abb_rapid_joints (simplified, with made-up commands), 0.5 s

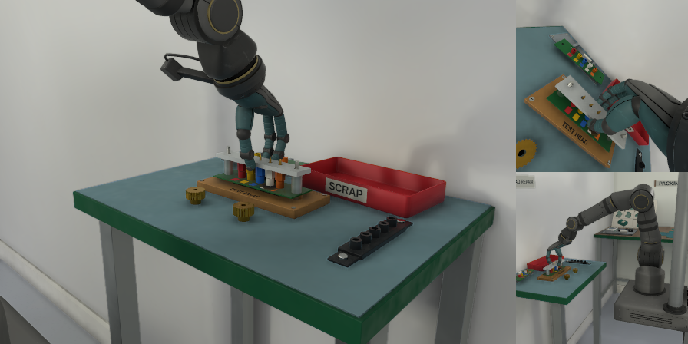R joints 91 -17 96 117 26 26 -9, 492 82 53, 0 0 -100, 100 0 0, 26, tips 13 20 104, 20 59 105, 5 59 105. Torso joints 386. Base. Camera 39 -319 206, 72 64 -27, 67 -74 0
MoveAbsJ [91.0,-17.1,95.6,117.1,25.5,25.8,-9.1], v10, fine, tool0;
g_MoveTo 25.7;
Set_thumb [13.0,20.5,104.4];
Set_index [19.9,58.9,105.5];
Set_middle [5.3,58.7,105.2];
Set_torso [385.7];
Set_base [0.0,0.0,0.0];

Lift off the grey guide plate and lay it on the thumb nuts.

MoveAbsJ [87.7,-17.0,91.7,115.7,24.3,28.2,-8.1], v40, fine, tool0;
g_MoveTo 10.7;
Set_thumb [13.9,33.2,101.4];
Set_index [19.1,52.9,103.5];
Set_middle [5.5,51.7,103.2];
Set_base [0.1,-0.1,0.0];
